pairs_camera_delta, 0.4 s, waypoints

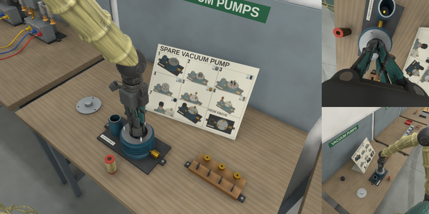R -87 41 825, -1 72 70, 61 -54 57, 15. Base. Camera 1653, 2 -71 -70

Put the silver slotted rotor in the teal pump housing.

position x=-1 y=+5 z=+5 grip=-15 | base forward=+0 left=+0 turn_left=+0.0
